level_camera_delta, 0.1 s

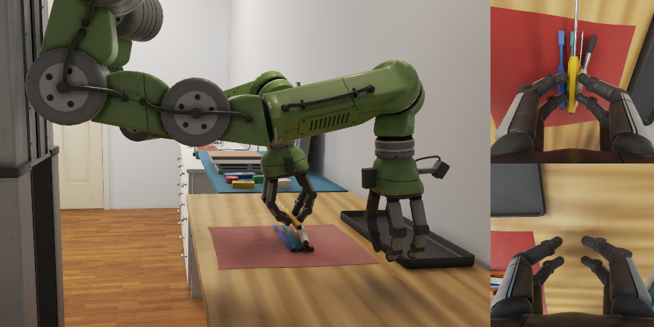R 250 247 716, 8 100 1, 18 0 -98, 28, tips 18 -22 147, 18 22 147, -18 22 147, -18 -22 147. L 102 256 926, 18 98 9, 96 -20 19, 12, tips 18 15 146, 18 -13 146, -18 -14 146, -18 14 145. Base. Camera 312, 0 16 99, 100 -3 0

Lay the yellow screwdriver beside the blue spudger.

R500500500500500500501t500500500i500500500m500499500r500500500 L490500478499525499488t500497499i500505499m500505498r500494498 B500500500
